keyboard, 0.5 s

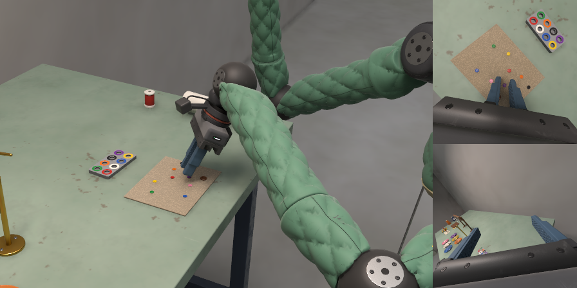R -68 316 1466, -93 18 -33, -31 16 94, 110. L -29 651 1031, -42 90 -9, -21 0 98, 18. Camera 683, 2 50 87, 100 -5 0

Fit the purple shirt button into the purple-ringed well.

L> a1 f12 w2
